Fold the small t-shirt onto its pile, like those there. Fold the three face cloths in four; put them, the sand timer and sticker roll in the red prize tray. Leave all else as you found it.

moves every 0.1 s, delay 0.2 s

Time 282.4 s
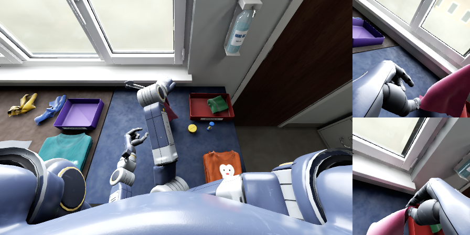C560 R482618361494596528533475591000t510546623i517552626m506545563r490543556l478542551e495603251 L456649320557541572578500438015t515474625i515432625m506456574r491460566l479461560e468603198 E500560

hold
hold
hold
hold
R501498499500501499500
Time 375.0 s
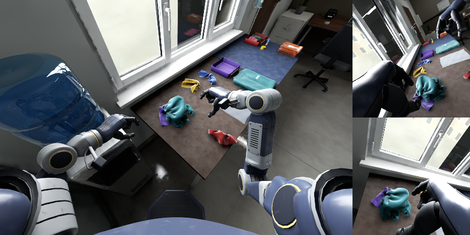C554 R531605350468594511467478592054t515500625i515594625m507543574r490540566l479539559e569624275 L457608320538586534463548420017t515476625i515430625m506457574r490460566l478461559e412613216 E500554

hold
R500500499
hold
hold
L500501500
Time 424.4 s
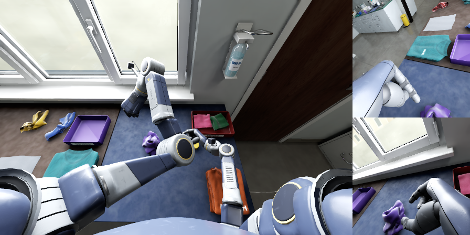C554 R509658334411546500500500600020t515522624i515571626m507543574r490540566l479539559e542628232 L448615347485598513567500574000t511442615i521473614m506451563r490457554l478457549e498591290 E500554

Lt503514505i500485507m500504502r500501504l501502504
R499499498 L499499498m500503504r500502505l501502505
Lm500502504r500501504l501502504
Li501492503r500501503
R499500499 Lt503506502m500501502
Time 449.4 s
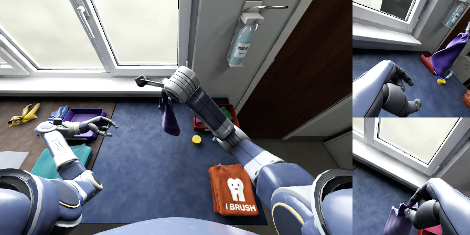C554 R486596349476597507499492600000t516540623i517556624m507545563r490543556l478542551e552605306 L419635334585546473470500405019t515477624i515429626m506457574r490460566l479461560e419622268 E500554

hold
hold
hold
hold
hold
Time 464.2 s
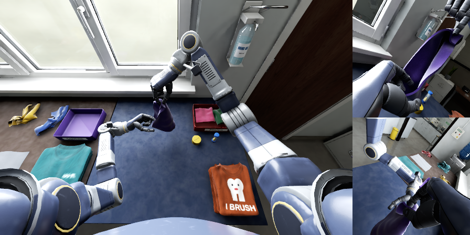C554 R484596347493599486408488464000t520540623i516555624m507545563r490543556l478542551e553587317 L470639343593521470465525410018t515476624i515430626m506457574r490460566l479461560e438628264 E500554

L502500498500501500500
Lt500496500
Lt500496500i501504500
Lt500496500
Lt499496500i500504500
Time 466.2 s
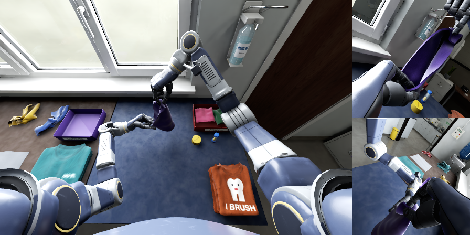C554 R484596347493599486408488464000t520540623i516555624m507545563r490543556l478542551e553587317 L470639343593521469464525410000t515461626i516446626m506457574r490460566l479461560e438628264 E500554

Li510544470m500500497r500500497l501499497
Lm500500497
Lm500500497r500500497
Lm500500497r500500497l500500498
Lm500500497l500500498
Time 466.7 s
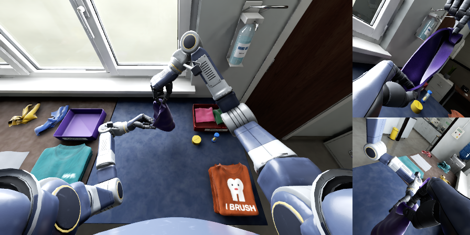C554 R484596347493599486408488464000t520540623i516555624m507545563r490543556l478542551e553587317 L470639343593521469464525410000t515459625i516447626m506456569r491460561l479460555e438628264 E500554

Lm500500497r499499497l500500498
Lm500500497l500499498
Lm500499498
L500499499500500501500m500499498r500499499l500499499
L499496499501500502500r500498499l500499499
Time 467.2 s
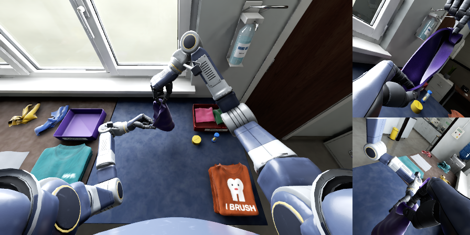C554 R484596347493599486408488464000t520540623i516555624m507545563r490543556l478542551e553587317 L470639343593521469464525410000t515459625i517447626m506456565r490459557l479460552e438628264 E500554

R502500499500501500500 L497494500501501504500
R504501499500503501500 L495491500501502506500
R505502499500504501500 L493489501502503508500
R506502499500505500500 L491486502502504511500
R506503500500506500500e509505497 L490484502502504513500
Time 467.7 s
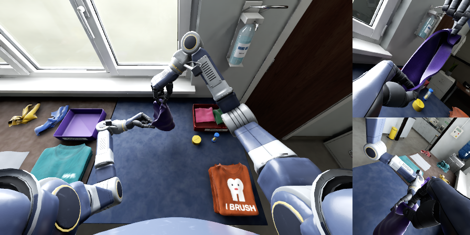C554 R484596347492599486407488466000t520540623i516555624m507545563r490543556l478542551e554588316 L468637343591527468462524411000t515459625i517447626m506455563r490457556l478458551e437628265 E500554

R506503500500506501500e510505496 L490483502502504513500
R506504499500506501500 L490483502502504513500
R506504499500506500500 L491484502503504513500e485493513
R505504499500506500500 L492484502503504512500
R504504499500506501500 L492484502502505512500
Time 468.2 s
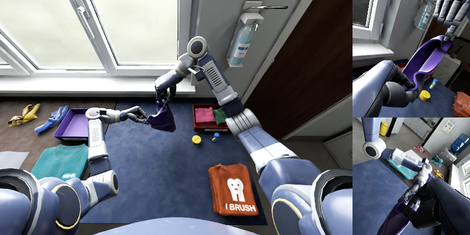C554 R487599348489599487404487476000t519540623i517555624m507545563r490543556l478542551e558592314 L462630344580548463450517415000t515459625i517447626m506455563r490457556l478458551e432626271 E500554

R504504499500506501500 L493484502502505513500
R505505500500506501500 L495485502502504513500
R504505499500506500500 L496485502503504513500
R503505499500506500500 L497485501503504513500t507457473
R502505499500506501500 L498486501503505512500
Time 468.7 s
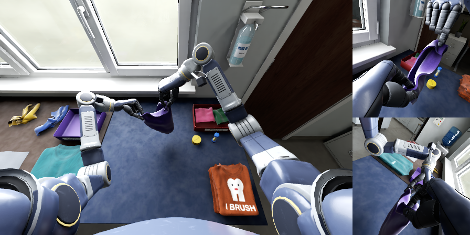C554 R489601348487598488402485487000t519540623i517555624m507545563r490543556l478542551e561597311 L457622346563567460441507420000t515459625i517447626m506455563r490457556l478458551e426621278 E500554

R502505498499506501500 L499486501504506511500
R501506498499506501500 L500486502505508510500e488487514
R501506499499505501500 L500486502506508509500e483485512
R501506499499505501500 L499487501506508508500e482484510
R501506499499506501500 L499487501506508508500e483483510
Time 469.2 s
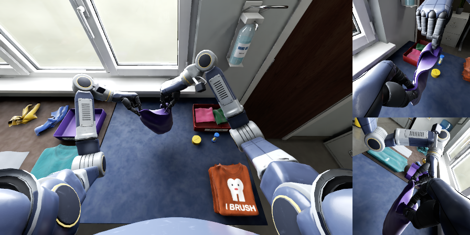C554 R490604348484598489401484499000t519540623i517555624m507545563r490543556l478542551e563601307 L455615347542581460432499427000t515458625i517447626m506455563r490457556l478458551e421615286 E500554

R501507498499506501500 L499487501507508509500e483482510
R501507498499506501500 L500487500507508509500e483482510
R501508498499506501500 L500487500506509509500e484481510
R501508498499506501500 L500488501506508509500e485479510
R501508498499506501500 L500488501506508508500e485478509
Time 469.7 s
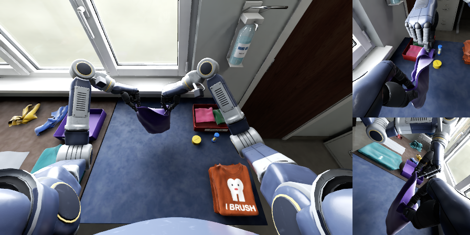C554 R490608348481598488402483510000t519540623i517555624m507545563r490543556l478542551e564606303 L454609349521591465422495438000t515458624i517447626m506455563r490457556l478458551e411606291 E500554

R501508498499505501500 L501488500506508508500e486478509
R501508498498505501500 L501488500506508509500e487477509
R501508498498506501500 L501489500507508509500e487476508
R501509498499506501500 L501489501507508508500e488475507
R501510498499506501500 L501489500506508509500e490475507
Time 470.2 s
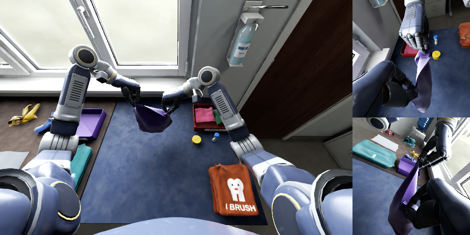C554 R490613347478597488404481521000t519540623i517555624m507545563r490543556l478542551e565610299 L453603350501597474415487450000t515458624i517447626m506455563r490457556l478458551e403594295 E500554

R501509498499506501500 L502490500506508509500e495479508
R501509498499505501500 L502491500505507507500e497484507
R501507498499504500500 L501492500504506506500e497484506
R502506498499503500500 L500494499503505505500e496486503
R502504498500502500500 L500495499503503503500e497489502
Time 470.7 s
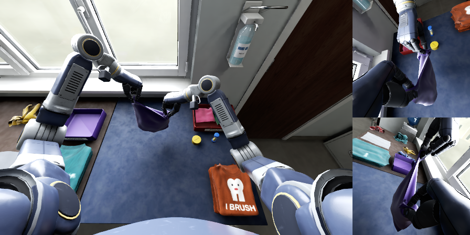C554 R489618347475596488407480532000t518540623i517556624m507545563r490543556l478542551e565614293 L453598351482597486411478461000t515457624i517447626m506455563r490457556l478458551e398583299 E500554

Le498494501
R502502499
hold
hold
R502501499
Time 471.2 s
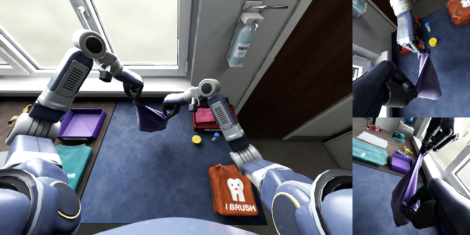C554 R489620347474596488409479535000t518540623i517556624m507545563r490543556l478542551e565616291 L453597351477597491410475464000t515457624i516447626m506455563r490457556l478458551e396578300 E500554

hold
hold
hold
hold
hold
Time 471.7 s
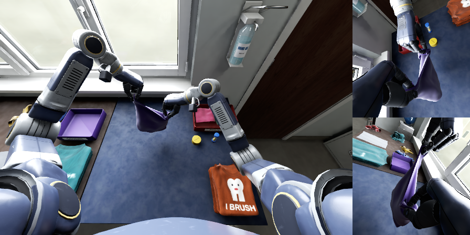C554 R489620347474596488409479535000t518540623i517556624m507545563r490543556l478542551e565616291 L453597351477597491410475464000t515457624i516447626m506455563r490457556l478458551e396578299 E500554

R503502500t502531483i506469482m500500501r500499501l500500501
R504503500500501498500t499512494i502487494m500500502r500498504l501499503
Rt497490501i499508501m500499507r500498508l501498507
Rt497484502i498514502m499499510r500498508
Rt497482502i498515502
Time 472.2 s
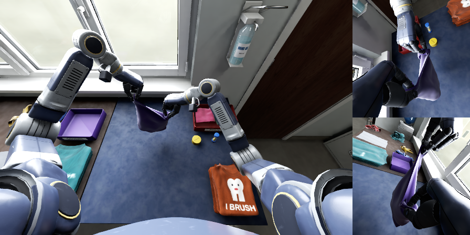C554 R490620347474596489409480535000t518540623i517556624m507545563r490542557l478541552e565616291 L453597351477597491410475464000t515457624i516446626m506455563r490457556l478458551e396578299 E500554

Rt499488501i499511501r500499503l500500502 L500499499
Rt500496500i500503500m500500502l500500502
Rr500500501
hold
Ri500499500
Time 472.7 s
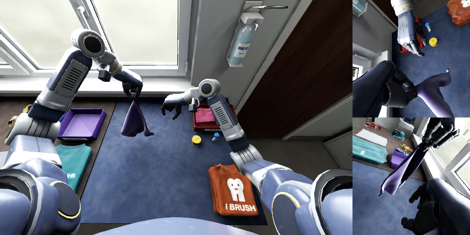C554 R490621347475596489409481536020t515522624i515572626m506543573r490540566l479539559e565616291 L452596352477597491410475464000t515457624i516447626m506455563r490457556l478458551e396578299 E500554

hold
hold
hold
R503498499499501501500 L501499499501501501500
R505497499497503501500 L501499499501502501500
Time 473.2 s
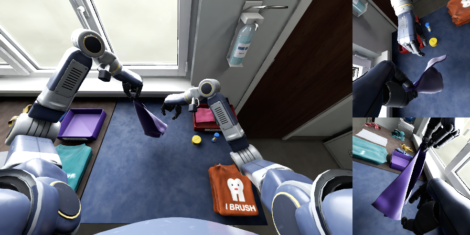C554 R490621347476596488408481536019t515523624i515571626m506543574r490540566l479539560e565616291 L452596352477597491410475464000t515457624i516447626m506455563r490457556l478458551e396578299 E500554

R508497498496505502500 L502499498502503500500
R511496498495506503500 L502499498503504500500
R513496497494508503500 L502498499505505501500
R515496497493509503500 L502498499505506501500
R516497497492510503500 L502498498505506501500
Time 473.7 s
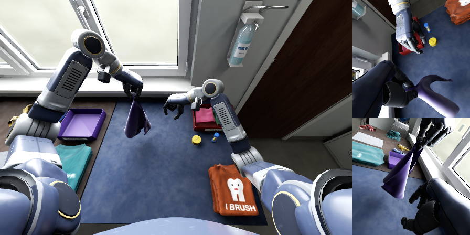C554 R493619347472595485412480543019t515523624i515571626m506543574r490540566l479539560e566617290 L453596352476597495409476467000t515457624i516447626m506455563r490457556l478458551e396578299 E500554

R515497497492510504500 L502498498506506501500
R514498497492510504500 L502499499506507501500
R513499497492509504500 L502499499505507501500
R513500496492509504500 L502499499505506501500
R513500496493510505500 L502498499505506501500
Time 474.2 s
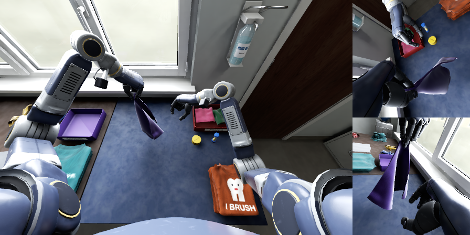C554 R500618345462590477423482561019t515523624i515571626m506543574r490540566l479539560e567620284 L453596352474596508406477476000t515457624i516447626m506455563r490457556l478458551e396579298 E500554

R513502496494510506500 L502498499505506500500
R512503495495510507500 L502498498505506500500
R512504495496510507500 L501499498505506501500
R512505495496510507500 L501499499506506501500
R512507494495510507500 L502499499506507501500
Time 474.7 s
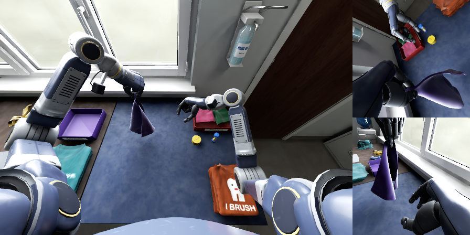C554 R507618344448582475438484576019t515523624i515571626m506543574r490540566l479539560e566624275 L454595353475595520404478485000t515457624i516447626m506455563r490457556l478458551e395581297 E500554

R511508494495509507500 L502499499505507501500
R511509494495509507500 L502499499505506501500
R511510494495510507500 L501499499505506501500
R510512494495510508500 L501499498505506501500
R510513494496510508500 L502498498505506500500
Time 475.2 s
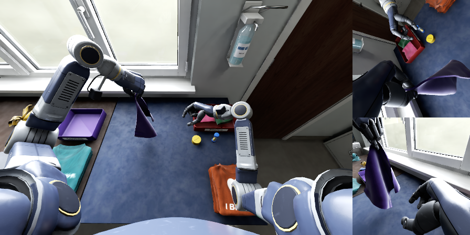C554 R512622341433571479455484588019t515523624i515571626m506543574r490540566l479539560e561628262 L455595353476592533403477494000t515457624i516447626m506455563r490457556l478458551e394582295 E500554

R509514493496510507500 L502498499506506500500
R508514493495510507500 L501499499505506501500e497500496
R507513493496508506500 L501499499504506501500
R506511494497506505500 L501499499504505501500
R505508496497505504500 L501500499503503500500
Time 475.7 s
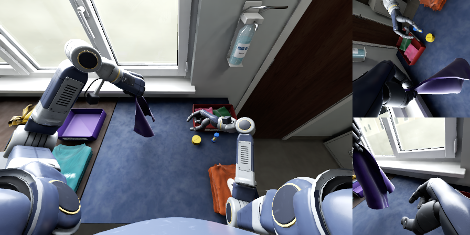C554 R517629339420559488476487596019t515523624i515571626m506543574r490540566l479539560e554630249 L456594354480587544403476503000t515457624i516447626m506455563r490457556l478458551e393584293 E500554

R503506497498504502500 L501499499502502500500
R502503498499502501500 L501499499
hold
hold
hold
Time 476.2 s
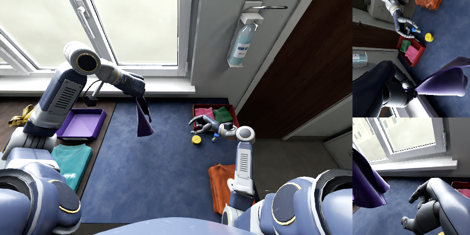C554 R519633337416554492485490598019t515523624i515571626m506543574r490540566l479539560e550630243 L456594354482585549403475507000t515457624i516447626m506455563r490457556l478458551e393584292 E500554

hold
hold
hold
hold
hold
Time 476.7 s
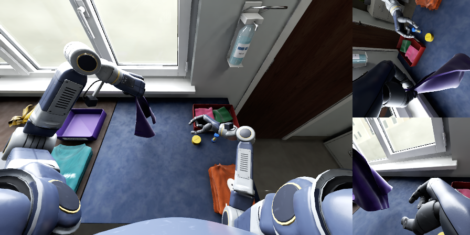C554 R519633337416554492484490598019t515523624i515571626m506543574r490540566l479539560e550630243 L456594354482585549403475507000t515457624i516447626m506455563r490457556l478458551e393585292 E500554

R500500499
hold
hold
hold
hold
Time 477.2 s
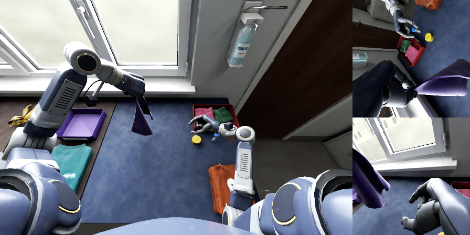C554 R519633337416554492484490598019t515523624i515571626m506543574r490540566l479539560e550630243 L456594354482585549403475507000t515457624i516447626m506455563r490457556l478458551e393585292 E500554

hold
hold
hold
hold
hold
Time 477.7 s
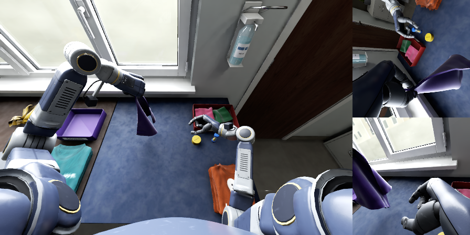C554 R519633337416554492484490598019t515523624i515571626m506543574r490540566l479539560e550630243 L456594354482585549403475507000t515457624i516447626m506455563r490457556l478458551e393585292 E500554

hold
hold
hold
hold
hold
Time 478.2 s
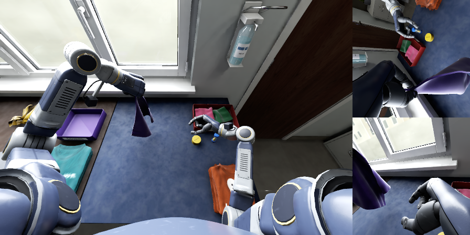C554 R519633337416554492484490598019t515523624i515571626m506543574r490540566l479539560e550630243 L456594354482585549403475507000t515457624i516447626m506455563r490457556l478458551e393585292 E500554

hold
hold
hold
hold
hold
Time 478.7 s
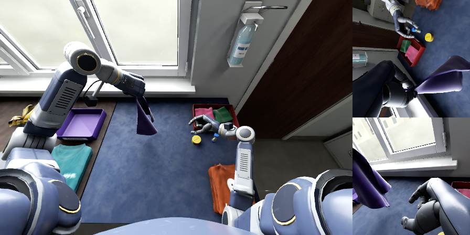C554 R519633337416554492484490598019t515523624i515571626m506543574r490540566l479539560e550630243 L456594354482585549403475507000t515457624i516447626m506455563r490457556l478458551e393585292 E500554

hold
hold
hold
hold
hold
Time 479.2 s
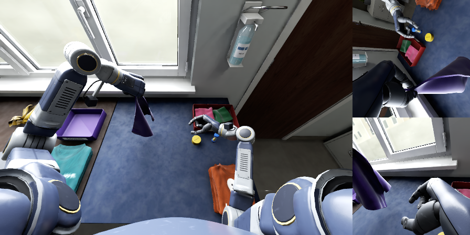C554 R519633337416554492484490598019t515523624i515571626m506543574r490540566l479539560e550630243 L456594354482585549403475507000t515457624i516447626m506455563r490457556l478458551e393585292 E500554

hold
hold
hold
hold
hold
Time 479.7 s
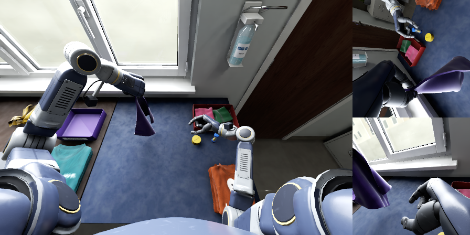C554 R519633337416554492484490598019t515523624i515571626m506543574r490540566l479539560e550630243 L456594354482585549403475507000t515457624i516447626m506455563r490457556l478458551e393585292 E500554

hold
hold
hold
hold
hold
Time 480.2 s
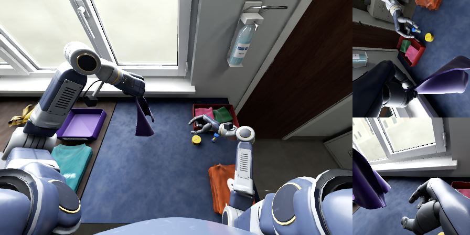C554 R519633337416554492484490598019t515523624i515571626m506543574r490540566l479539560e550630243 L456594354482585549403475507000t515457624i516447626m506455563r490457556l478458551e393585292 E500554

hold
hold
hold
hold
hold
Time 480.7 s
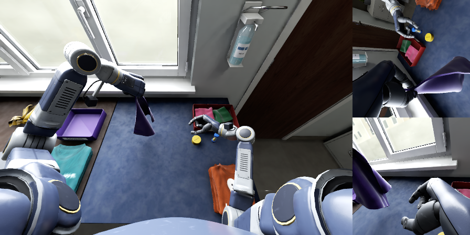C554 R519633337416554492484490598019t515523624i515571626m506543574r490540566l479539560e550630243 L456594354482585549403475507000t515457624i516447626m506455563r490457556l478458551e393585292 E500554

hold
Li510545470
hold
hold
hold
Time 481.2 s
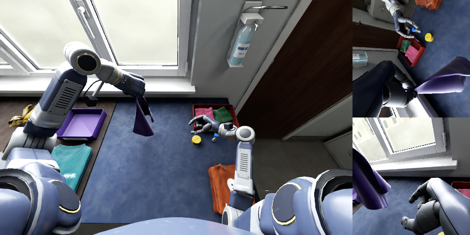C554 R519633337416554492484490598019t515523624i515571626m506543574r490540566l479539560e550630243 L456594354482585549403475507000t515457624i516447626m506455563r490457556l478458551e393585292 E500554

hold
hold
hold
hold
hold
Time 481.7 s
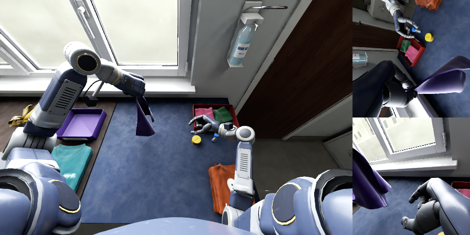C554 R519633337416554492484490598019t515523624i515571626m506543574r490540566l479539560e550630243 L456594354482585549403475507000t515457624i516446626m506455563r490457556l478458551e393585292 E500554

hold
hold
hold
hold
hold
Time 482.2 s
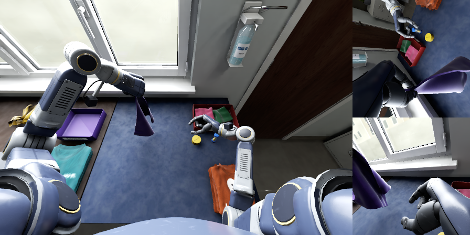C554 R519633337416554492484490598019t515523624i515571626m506543574r490540566l479539560e550630243 L456594354482585549403475507000t515457624i516446626m506455563r490457556l478458551e393585292 E500554

hold
hold
hold
hold
hold
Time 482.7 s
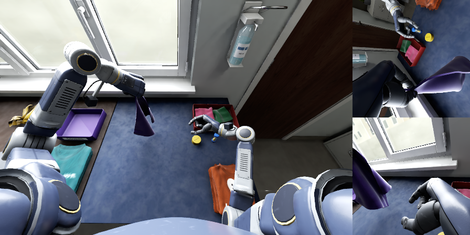C554 R519633337416554492484490598019t515523624i515571626m506543574r490540566l479539560e550630243 L456594354482585549403475507000t515457624i516446626m506455563r490457556l478458551e393585292 E500554

hold
hold
hold
hold
hold
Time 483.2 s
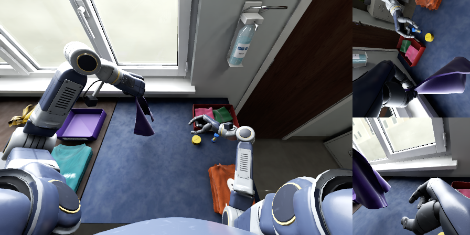C554 R519633337416554492484490598019t515523624i515571626m506543574r490540566l479539560e550630243 L456594354482585549403475507000t515457624i516446626m506455563r490457556l478458551e393585292 E500554

hold
hold
hold
hold
hold
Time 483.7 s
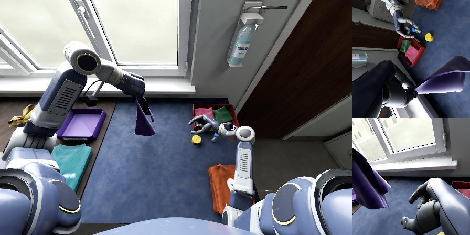C554 R519633337416554492484490598019t515523624i515571626m506543574r490540566l479539560e550630243 L456594354482585549403475507000t515457624i516446626m506455563r490457556l478458551e393585292 E500554

hold
hold
hold
hold
hold
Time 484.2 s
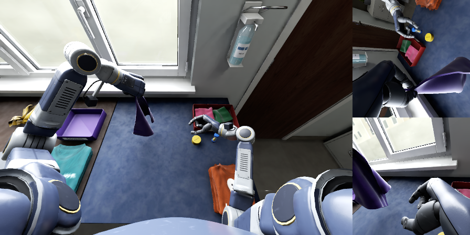C554 R519633337416554492484490598019t515523624i515571626m506543574r490540566l479539560e550630243 L456594354482585549403475507000t515457624i516446626m506455563r490457556l478458551e393585292 E500554

hold
hold
hold
hold
hold
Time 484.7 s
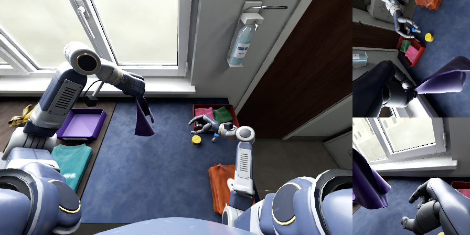C554 R519633337416554492484490598019t515523624i515571626m506543574r490540566l479539560e550630243 L456594354482585549403475507000t515457624i516446626m506455563r490457556l478458551e393585292 E500554

hold
hold
hold
hold
hold
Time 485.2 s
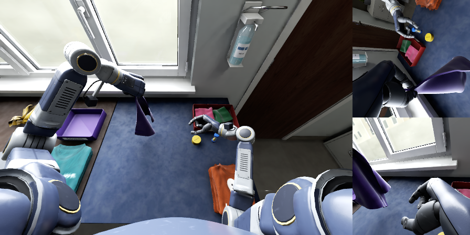C554 R519633337416554492484490598019t515523624i515571626m506543574r490540566l479539560e550630243 L456594354482585549403475507000t515457624i516446626m506455563r490457556l478458551e393585292 E500554

hold
hold
hold
hold
hold
